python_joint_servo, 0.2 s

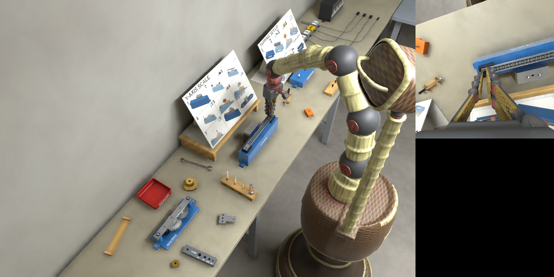R joints 26 8 22 102 0 48 -9, 499 -231 123, 1 -1 -100, 30 95 -1, 8. Torso joints 168. Base. Camera 13 1050 1472, 38 -54 -75, -86 -51 -7
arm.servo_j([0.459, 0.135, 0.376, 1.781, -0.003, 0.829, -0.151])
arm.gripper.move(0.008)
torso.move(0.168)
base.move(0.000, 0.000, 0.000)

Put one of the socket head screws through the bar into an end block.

arm.servo_j([0.465, 0.131, 0.380, 1.782, -0.005, 0.829, 0.402])
arm.gripper.move(0.000)
